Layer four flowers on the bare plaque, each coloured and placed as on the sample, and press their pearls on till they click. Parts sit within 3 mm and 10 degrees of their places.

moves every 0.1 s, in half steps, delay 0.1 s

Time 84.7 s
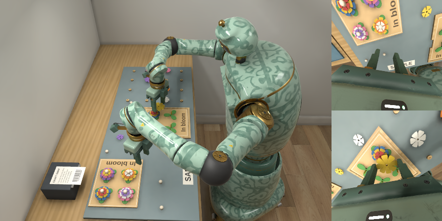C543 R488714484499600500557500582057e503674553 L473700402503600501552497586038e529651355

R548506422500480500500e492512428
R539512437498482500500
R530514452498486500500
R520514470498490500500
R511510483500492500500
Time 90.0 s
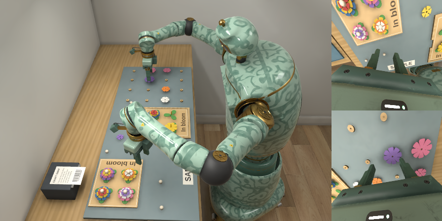C543 R473718554500600499507501600068e530669597 L473700402503600501552497586038e529651355

R495512518
R499504508
R500500502500500502500
R500500500
hold
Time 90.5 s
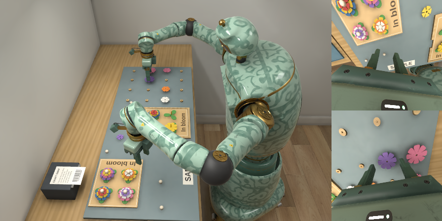C543 R472720557500600500505500600068e531670599 L473700402503600501552497586038e529651355

hold
hold
R504510500
R504520502
R504524502
R502520500
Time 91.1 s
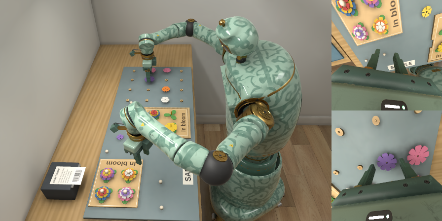C543 R473723558500600500505500600068e532671599 L473700402503600501552497586038e529651355

R502514500500498500500
R502508500
hold
hold
R500498500500500500485
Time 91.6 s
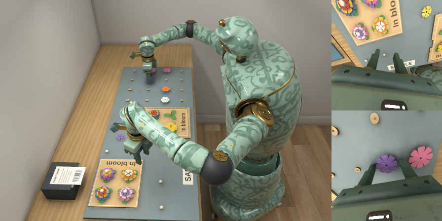C543 R473727558500600500504500600068e532673599 L473700402503600501552497586038e529651355

hold
hold
hold
R502496500
R502484500
R504468494500502500500
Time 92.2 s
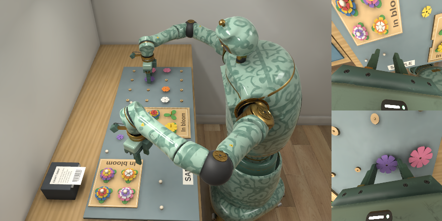C543 R473726558500600500504500600057e532673599 L473700402503600501552497586038e529651355

R512452469500504500500
R522446442500508500500
R530460423500510500500
R535478411500512500500
R537490407498512500500
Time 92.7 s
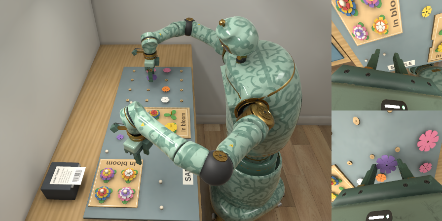C543 R478715545499600500510500599057e529669596 L474700402503600501552497586038e529651355

R539496405498512498500
R539498405498512498500
R539498405500512500500
R537498407500510500500
R537500407498510500500
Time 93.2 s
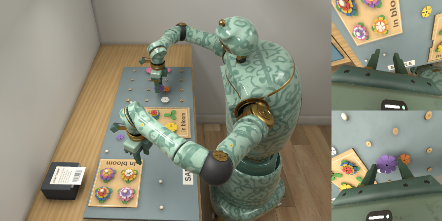C543 R488714519500600500522500598057e518670586 L473700402503600501552497586038e529651355

R539500405498512500500
R539498407498512500500
R537502411498512500500
R534506419498512500500
R527512434498510500500e477524438
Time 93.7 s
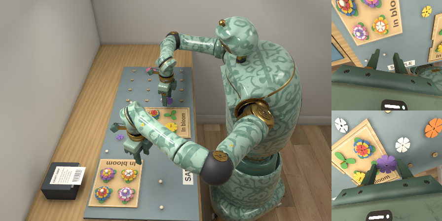C543 R498715495500600500533500595057e507673567 L473700402503600501552497586038e529651355

R520516450500508500500
R514514469500506500500
R509508481498504500500
R505502492
R502500498
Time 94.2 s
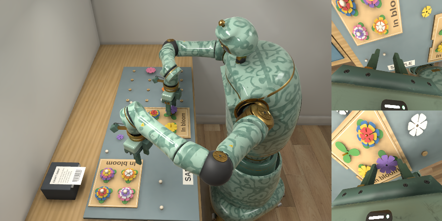C543 R502718485500600499538501592057e503678556 L474700402503600501552497586038e529651355

hold
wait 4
R500502500
R500506500500500498500
R502508500
R502508500
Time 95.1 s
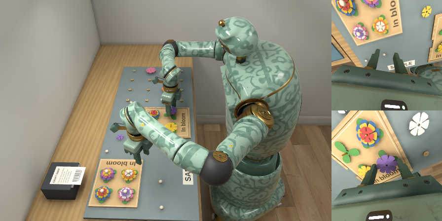C543 R502719485501600499538501592057e503678556 L473700402503600501552497586038e529651355

R502510500
R500512502
R500520502
R502524500
R502520500
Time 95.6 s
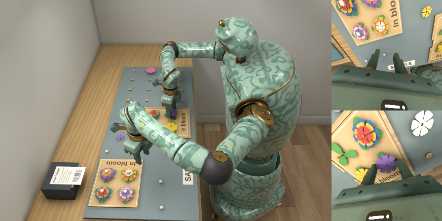C543 R502724485501600499538501592057e504681556 L473700402503600501552497586038e529651355

R502510500
hold
hold
R502500500500500500510
R502500500500500500508
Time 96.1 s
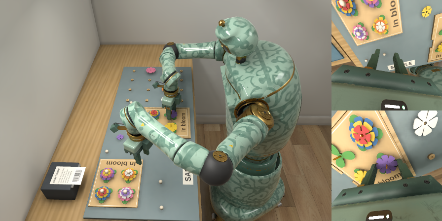C543 R502725485501600499538501592057e504682556 L473700402503600501552497586038e529651355

hold
R500500500
R500494500
R500484500
R502470500
R502460500
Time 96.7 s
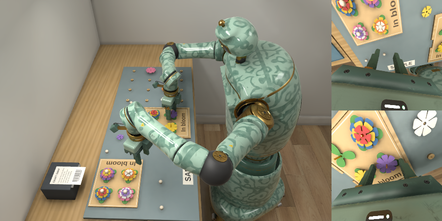C543 R502725485501600499538501592065e504682556 L473700402503600501552497586038e529651355

R494458523500498500500
R481462564500496500500
R473472594500492498503
R472486604500490500500
R472496604500490500500
